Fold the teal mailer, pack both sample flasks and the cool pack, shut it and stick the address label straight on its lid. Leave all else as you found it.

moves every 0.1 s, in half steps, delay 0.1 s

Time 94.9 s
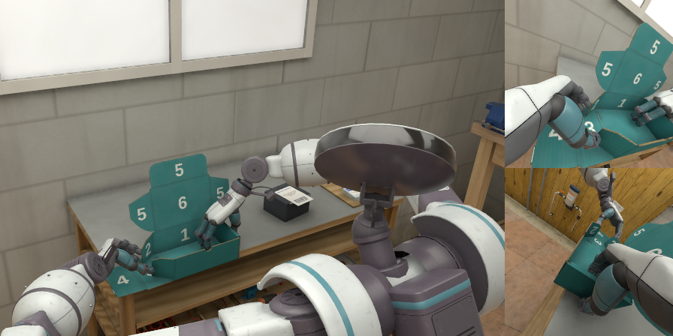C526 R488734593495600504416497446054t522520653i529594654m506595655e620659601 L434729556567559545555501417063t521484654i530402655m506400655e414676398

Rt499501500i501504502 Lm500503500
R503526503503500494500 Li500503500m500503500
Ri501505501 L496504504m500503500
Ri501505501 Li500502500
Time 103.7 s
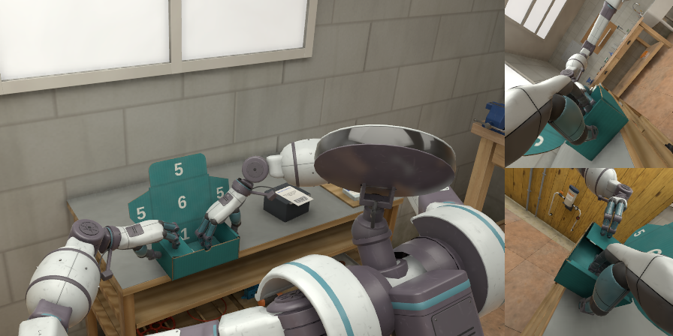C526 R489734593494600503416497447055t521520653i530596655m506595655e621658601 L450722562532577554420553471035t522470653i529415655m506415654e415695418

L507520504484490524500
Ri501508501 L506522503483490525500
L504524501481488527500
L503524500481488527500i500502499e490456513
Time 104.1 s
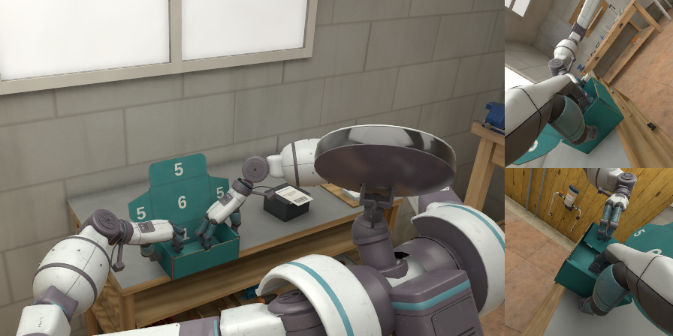C526 R489734593494600503416497447055t521520653i530596655m506595655e621658601 L451725562515587547415536461035t522470653i530415655m506415654e413688419

L501522501481488527500e491460520
L499516510476490521500e494468540
L498512518470492513500e498478564
L498508524466494508500e500478576
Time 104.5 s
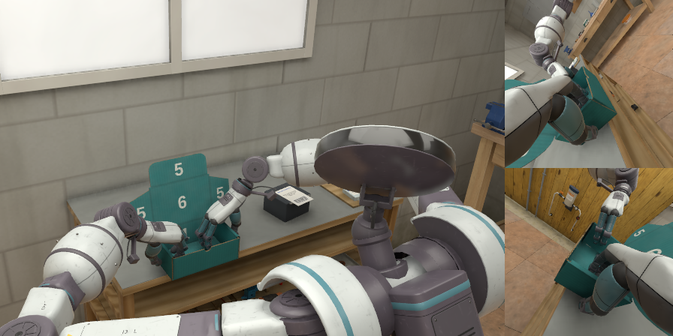C526 R489734593494600503416497447055t521520653i530596655m506595655e621659601 L451729562496594535415515450035t522470653i530415654m506415654e412681423

L498508524466494505500e502480576
L497506517479496504500
L497504508
Li500501500
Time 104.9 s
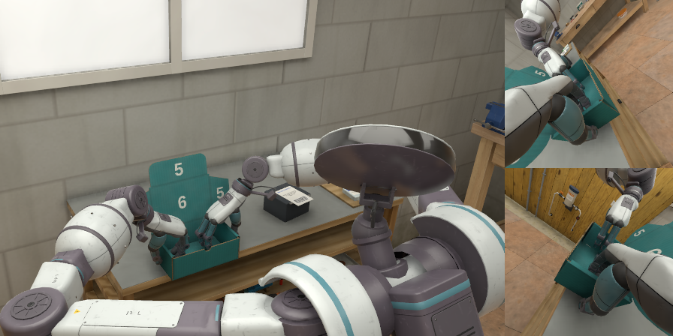C526 R489734593494600503416497447055t521520653i530596655m506595655e621658601 L451730565491598515416500445035t522470653i530415654m506415654e412677436

L497504500500500500500
hold
Lt500497500i499500500m500503500
L496504501t500496500i500499500m500504500
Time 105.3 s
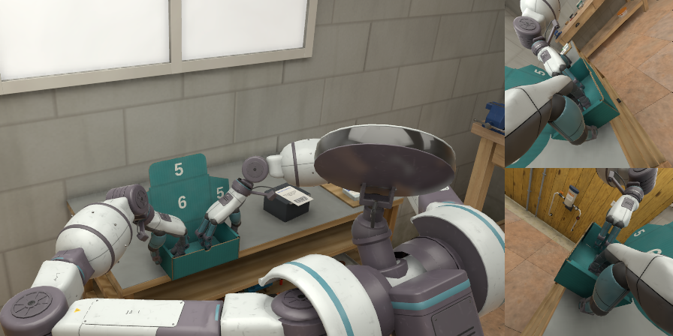C526 R489734593494600503416497447055t521520653i530596655m506595655e621658601 L451730565490598515416500445035t522470653i530415654m506415654e412677436

L494504500m500504500
L493504499t500501500i500501500m501500500
L493504499t501488497i500510498m500504498
L493504499t502475492i500518495m501509496
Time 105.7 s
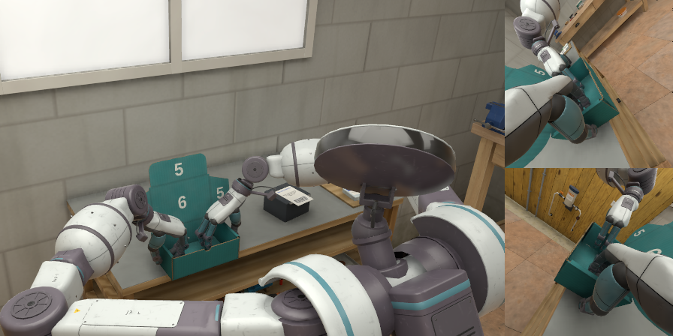C526 R489734593494600503416497447055t521520653i530596655m506595655e621658601 L450730564490598515416500445032t522467653i530414655m506416655e412677436

L492502500t503466488i500523493m500512496
L494500500
L494500500500500497500t503471489i499520493m500509497
L496500499506502492500t503471489m500509498
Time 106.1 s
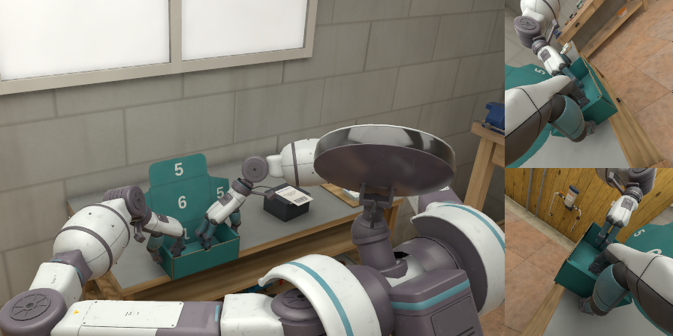C526 R489734593494600503416497446055t521520653i530595655m506595655e621658601 L449730564490598515416500445014t522458651i530423653m506423652e412678435

L497500500509504486500t503472489i499517494m500508498
L500498503510504485500t503473489m500506499
L501498504507502487500i500514496m501507498
Lt503472488
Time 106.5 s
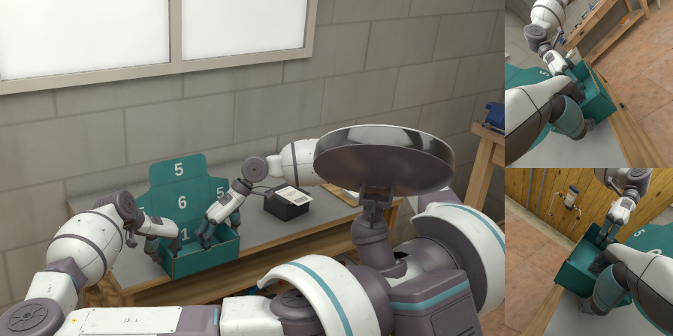C526 R488734593494600503416497446054t521520653i530595655m506595655e621658601 L448731563499598520416510447004t522453651i530429651m506428652e412680432

L503500506i500515495m501508497
Lt503471488i499515494
Ri501509500
R501522499t501499500i501511500m500502500
R501494499t501495500i502515500m500505500 Lm500508496
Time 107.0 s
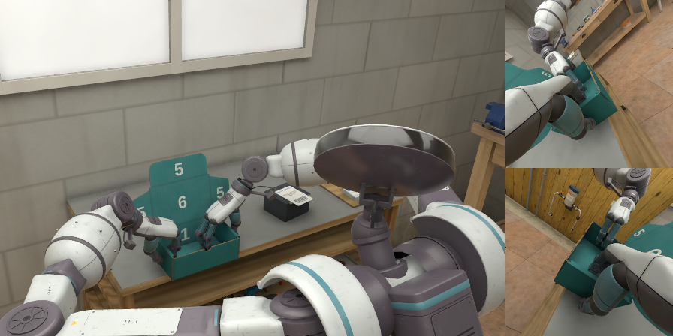C526 R489734593494600503416497446055t521520653i530595654m506595655e621658601 L448730563500598521416512447004t522453651i530430652m507429652e412681431

R501462499t501494500i502516500m500506500
R497432500t500495500i501508500e500452497
R500416500t500498500i499495500 L500500503
R500414497i498492501 L489500517t503473488m500510495
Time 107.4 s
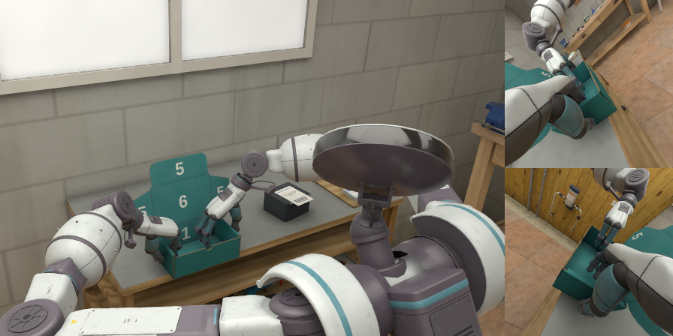C526 R489727593496600504416499446070t522515653i532610654m506601655e621654601 L449730564501598521416512447003t522452651i529429653m506428653e412681431

R506420500i499492500e506466497 L477502537
R527424516e528464495 L470500549e504504547
R556434529i500498500e555472493 L469502551e505500548
R585452543e579488492 L469500548e507496547
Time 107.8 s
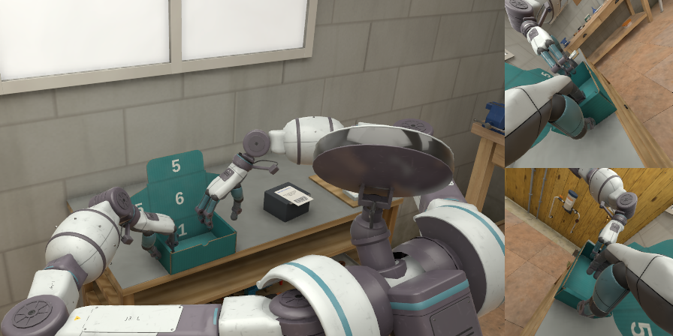C526 R491711593497600505416500446066t522515653i530601655m506601655e623646600 L445730570501598521416512447003t522452651i529429653m506428652e413682437

R594478544e583504491 L474500545e507498544
R566496530 L481500530e505502528
R525500511 Le501498510
hold
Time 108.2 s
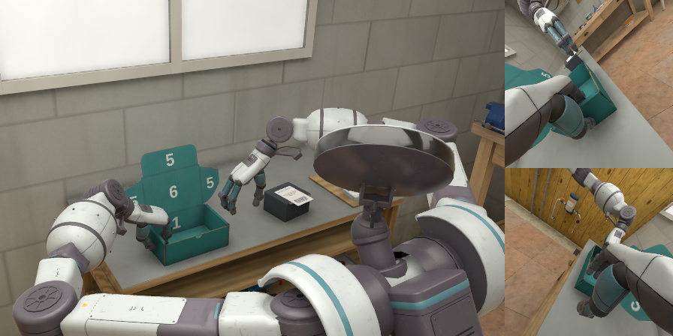C526 R507704601496600505416499446066t522515653i530601655m506601655e639645598 L440730578501598520416512447003t522452651i529429653m506428652e414682446

Lt503474488m501511494
hold
hold
hold
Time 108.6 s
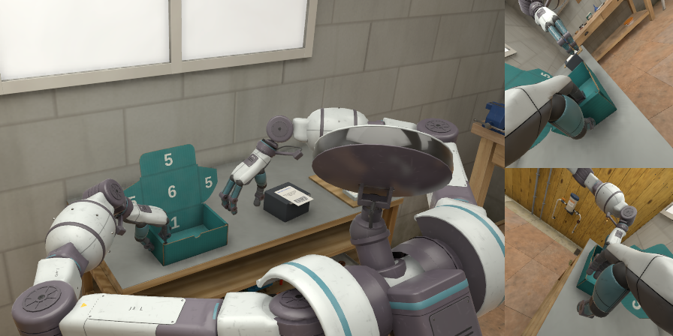C526 R507704601497600505416500446066t522515653i530601655m506601655e638645598 L439731578501598521416512447003t522452651i529429653m506429652e414681445

R500502503 L503498500
hold
R501502501
hold
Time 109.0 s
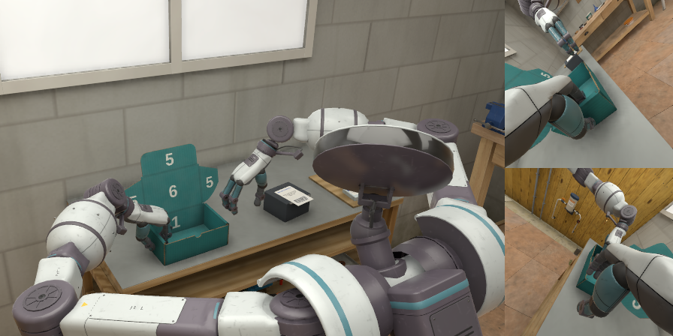C526 R507704602497600505416500446066t522515653i530601655m506601655e638645598 L440730578501598521416512447003t522452651i529429653m506429652e414681446

hold
hold
R539500523 L500498500t501484494i500510496m500507496
R579498549e567512490 Lt500497499i500502499m500501499
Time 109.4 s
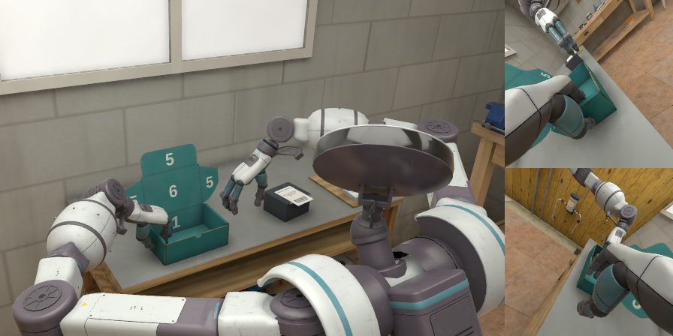C526 R507705602497600505416500446066t522515653i530601655m506601655e639645598 L440730578501598521416512447003t522452651i529429653m506429652e414681446

R603498570e581512485 L503496500t500501500i500499500m500499500
R599496571e568510483 L504494501
R594500573500502500500e565510483 L500496500t500501500m500499500
R589500575e558510482 L497494500i500499500
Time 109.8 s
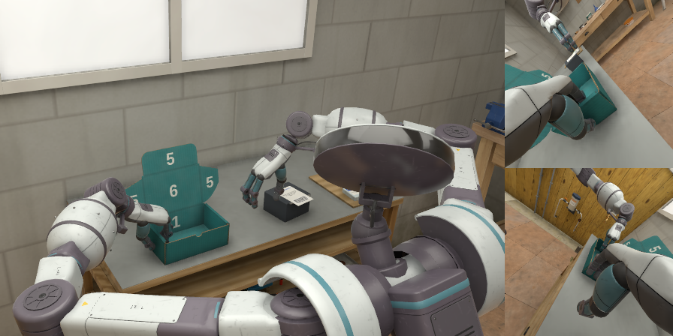C526 R525704613496600505416499446066t522515653i530601655m506602655e652648596 L440729578501598521416512447007t522454651i529427653m506427653e414681446

R590500577501502501500e551510483 L497472500499500496500t500503500i500496500m500496500
R590500577503502500500e550510482 L496446501496500490500t500511501i500490501m500490501
R591500575503502500500e543510483 L490432501496498487500t499516501i500486501m500486501
R590500577501504501500e538510485 L484438496494498486500t499516501i500486501m500486501
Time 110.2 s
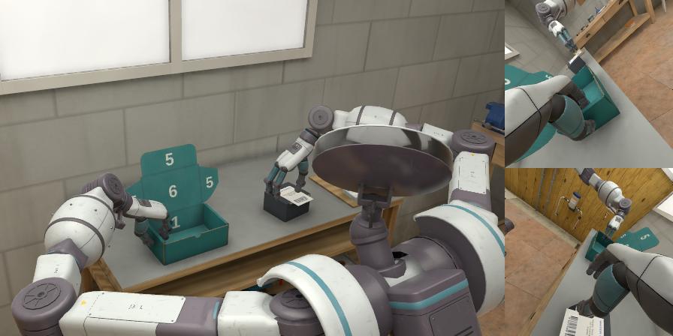C526 R543704628495600505415499447066t522515653i530601655m506602655e664650592 L439724578504598520416514447015t522458652i530423653m506422653e414679446

R590500577e537506483 L466454486494498486500t499514501i500487500m500488501
R590502577501502501500e527506487 L453474479494500489500t500510501i500491500m500492501
R589500575503502500500e521506490 L463500483496500493500i500495500
R589500575503504500500e518504493 L484520493i500499500
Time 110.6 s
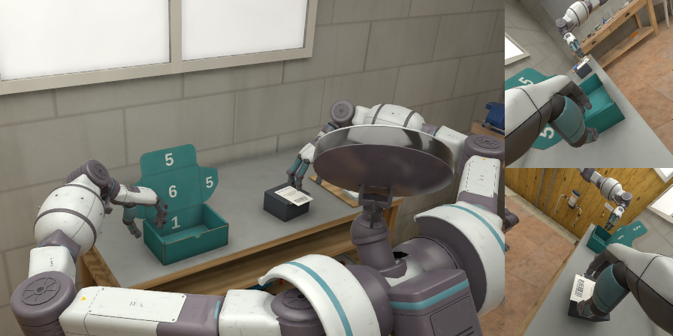C526 R561704644494600506414497449066t522515653i530601655m506602655e671652589 L434714576513598517419520445050t521476653i530406654m506406654e413676446

R590502577e513506493 L499534499499500499500e500516503
R591502578501502501500e507508496 L500536500t500501500e501516499
R587502577501502501500e501504499 L499532501e504512499
R587514574503502500500e497506500 L499544501
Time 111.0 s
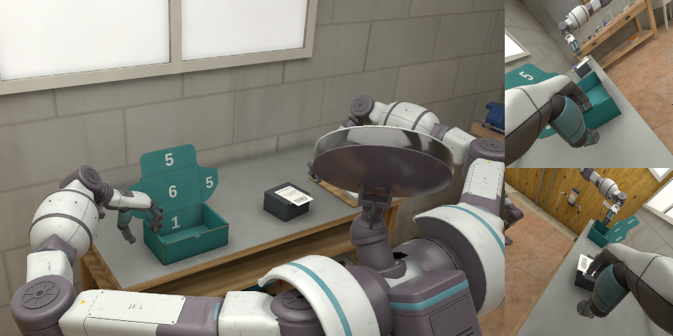C526 R580704659492599507413497450066t522515653i530601655m506602655e674653587 L432718575515598516419521445054t521479653i530405654m506405654e413678446

R583526573503502500500e491508506 L499544501m500499502
R582542571503504500500e491514506
R579562566e487522507 L499542501m500499503
R570562560 L499534501i501500501m500500504
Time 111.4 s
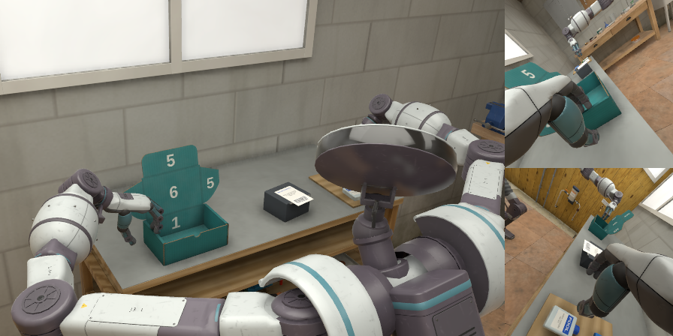C526 R598708673491599509412496452066t522515653i530601655m506602655e673655588 L432719575516597519420524446055t521479653i529404654m506404652e414681445

R544546538501502499500 L499498501
L499462501
L500458503i500501500m500499503
L501470499m500500499
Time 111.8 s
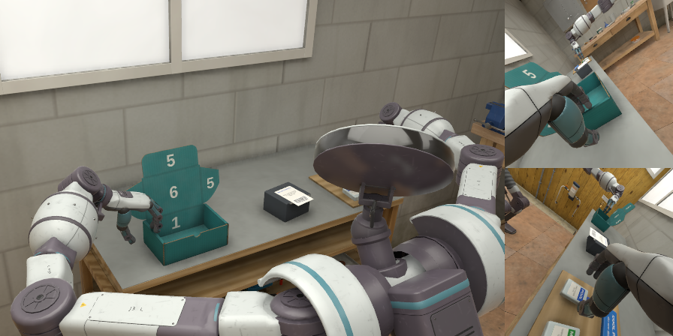C526 R608717681491599509412496453066t522515653i530601655m506602655e670659589 L432717575516597517419522445055t521479653i530404655m506404656e414679445

hold
L500500500
hold
R499502501
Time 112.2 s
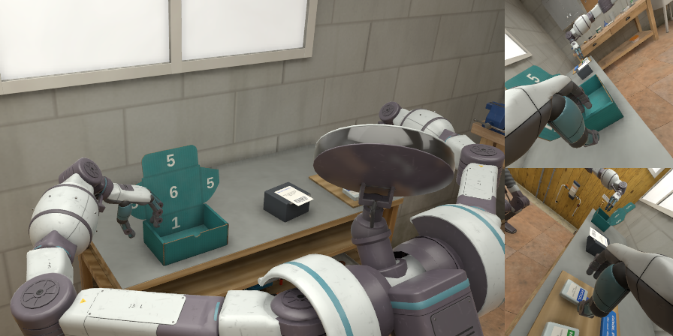C526 R608717681491599510412497453066t522515653i530601655m506602655e671659589 L432713575514598516419521445055t521479653i530405655m506404655e414677446

hold
R497500500 L499500499
hold
hold
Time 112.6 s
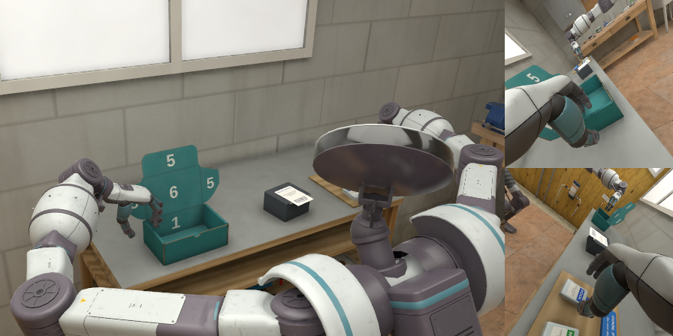C526 R608717681491599510412497453066t522515653i530601655m506602655e670659589 L432713575514598516419521445055t521479653i530405655m506404655e414677446

hold
hold
R501538493
R503574486499498501500
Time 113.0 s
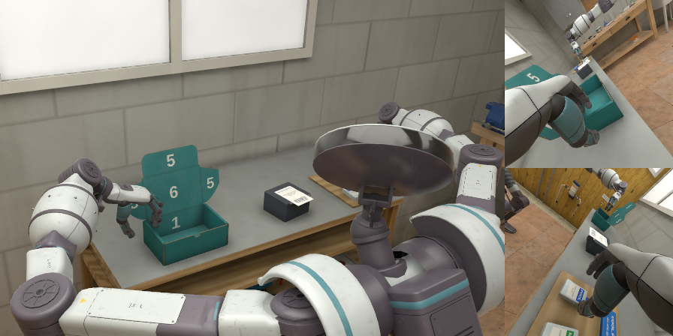C526 R607717681491599510412497453066t522515653i530601655m506602655e670659589 L432713575514598516419521445055t521479653i530405655m506404655e414677446

R503586489e504526499 L500500500
R501562496 Le499492499
R499532499
R500512497
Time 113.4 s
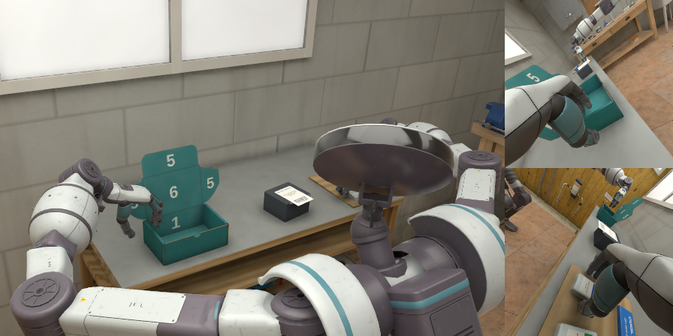C526 R608731679491599509412496453066t521515653i530601655m506602655e671663589 L432713575514598515419520445055t521479653i530405655m506404655e413677446

hold
Rt501501500
hold
Rt501504500i500497500m500496500
Rt501505500i500495500m500495500
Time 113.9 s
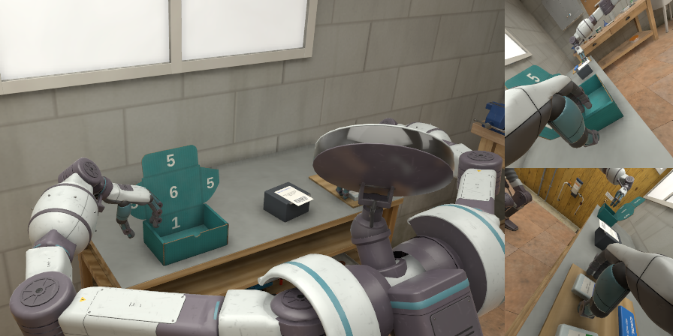C526 R608731679491599509412497452066t521514653i530601655m506601655e671663589 L432713575514598516419521445055t521479653i530405655m506404655e413676446

Rm500495500
Rt501505500i500495500m500494500
Rt501505500i500494500m500494500
Rt501505500i500494500m500494500
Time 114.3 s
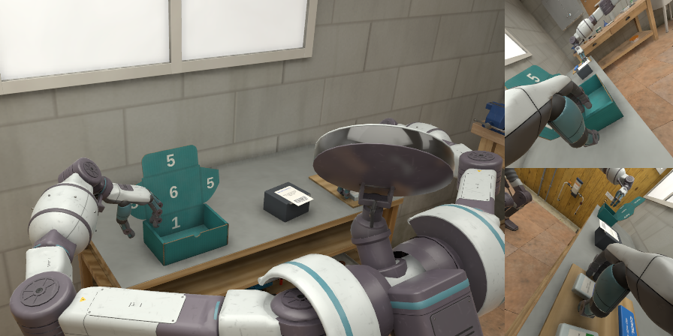C526 R608731679491599510412497453059t520515653i530595655m506595655e671663589 L432713575514598516419521445055t521479653i530405655m506404655e413676446

Ri500494500m500494500
Rt501506500i500494500m500494500
Ri500494500m500494500
Rt501506500i500494500m500494500
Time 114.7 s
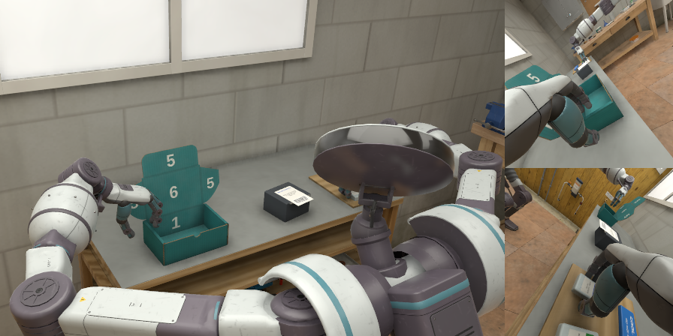C526 R608731679491599510412497453050t520517653i530587655m506587655e671663589 L432713575514598516419521445055t521479653i530405655m506404655e413676446

Rt501507500i500494500m500494500
Ri500494500m500494500
Rt501502500i500493500m500497500
Rt501508500i500496499m500498499
